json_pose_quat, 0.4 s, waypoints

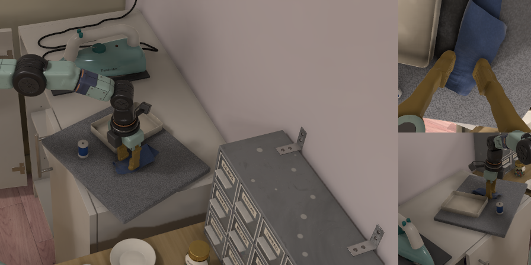R 462 -178 35, 12 3 -99, 24 -97 0, 26. Camera -65 -1219 1233, 42 60 -68, 87 -49 11
{"arm": {"position": [0.462, -0.178, 0.035], "rotation": [0.006, -0.991, -0.122, -0.060], "gripper": 0.026}}

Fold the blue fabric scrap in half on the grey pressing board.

{"arm": {"position": [0.460, -0.178, 0.035], "rotation": [0.006, -0.991, -0.122, -0.057]}}
